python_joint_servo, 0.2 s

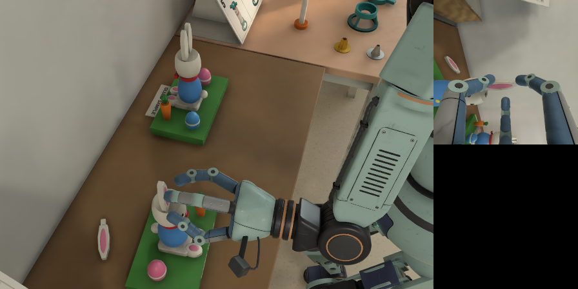R joints -40 16 133 56 -81 12, 480 157 221, 96 -27 -2, -13 -55 82, 45, tips 0 -30 146, 24 14 146, -30 17 147. Torso joints 180. Base. Camera 434 507 807, -3 -61 -79, -100 5 0
arm.servo_j([-0.697, 0.274, 2.327, 0.970, -1.419, 0.207])
arm.gripper.move(0.045)
arm.move_thumb(0.000, -0.030, 0.146)
arm.move_index(0.024, 0.014, 0.146)
arm.move_middle(-0.030, 0.017, 0.147)
torso.move(0.180)
base.move(0.000, 0.000, 0.000)

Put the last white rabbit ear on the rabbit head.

arm.servo_j([-0.670, 0.096, 2.455, 0.874, -1.239, 0.043])
arm.gripper.move(0.078)
arm.move_thumb(0.000, -0.047, 0.146)
arm.move_index(0.040, 0.023, 0.146)
arm.move_middle(-0.041, 0.024, 0.147)
